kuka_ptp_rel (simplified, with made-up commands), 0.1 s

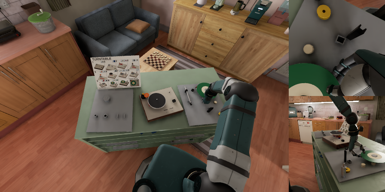R joints -6 70 72 28 169, 714 58 47, 71 19 -68, -65 -22 -73, 16, tips 15 32 124, 24 62 125, 6 62 125. Torso joints 806. Base. Head 32 58. Camera -1 210 903, 45 28 -85, 53 -85 0

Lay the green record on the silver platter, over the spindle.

GRIP(5.5)
